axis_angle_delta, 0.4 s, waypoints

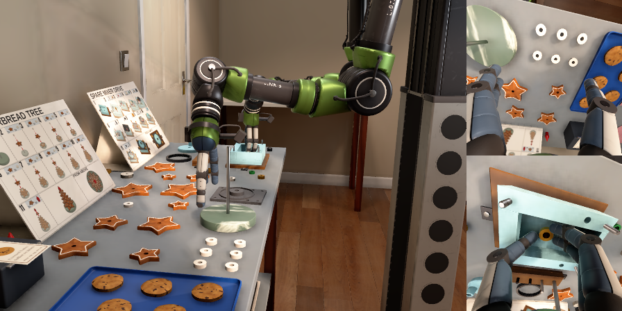R 380 -399 898, 3 6 -100, -21 98 5, 20, tips 0 -19 146, 12 16 146, -12 20 146. L 484 330 986, 0 0 -100, 5 100 0, 126, tips 0 75 145, 12 -74 147, -12 -74 147. Base. Camera 408 1281 1302, 2 -97 -25, -100 -2 1

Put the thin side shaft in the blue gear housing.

right position: 0.0 0.1 0.4; rotation: -0.91 0.42 0.01 0.5; gripper: 2.1; thumb: 0.0 0.0 0.0; index: 0.0 0.0 0.0; middle: 0.0 -0.2 0.0
left position: 0.0 0.0 0.0; rotation: -0.74 0.14 0.65 0.3; middle: 0.0 0.0 0.0
